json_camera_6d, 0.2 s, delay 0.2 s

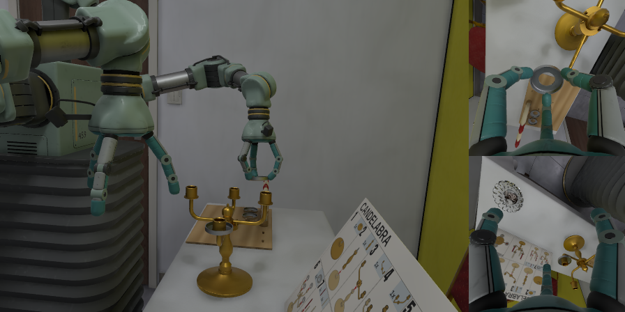R -176 54 553, -4 98 17, 10 -17 98, 142, tips 0 -82 147, 71 41 147, -71 41 147. L 65 51 957, -1 100 0, -75 -1 -67, 52, tips 0 34 146, 30 -17 146, -30 -18 146. Base. Camera 464, 4 -98 -17
{"right": {"position": [-0.176, 0.054, 0.553], "rotation": [-0.994, -0.060, 0.091, 0.100, -0.167, 0.981], "gripper": 0.142, "thumb": [0.000, -0.082, 0.147], "index": [0.071, 0.041, 0.147], "middle": [-0.071, 0.041, 0.147]}, "left": {"position": [0.065, 0.051, 0.957], "rotation": [0.666, 0.008, -0.746, -0.746, -0.006, -0.666], "gripper": 0.052, "thumb": [0.000, 0.034, 0.146], "index": [0.030, -0.017, 0.146], "middle": [-0.030, -0.018, 0.146]}, "base": [0.000, 0.000, 0.000]}

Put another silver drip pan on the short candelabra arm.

{"right": {"position": [-0.176, 0.054, 0.553], "rotation": [-0.994, -0.061, 0.091, 0.100, -0.167, 0.981], "gripper": 0.142, "thumb": [0.000, -0.082, 0.147], "index": [0.071, 0.041, 0.147], "middle": [-0.071, 0.041, 0.147]}, "left": {"position": [0.075, 0.023, 0.849], "rotation": [0.667, -0.070, -0.742, -0.745, -0.051, -0.665], "gripper": 0.038, "thumb": [0.000, 0.026, 0.144], "index": [0.019, -0.011, 0.143], "middle": [-0.020, -0.012, 0.143]}, "base": [0.000, 0.000, 0.000]}
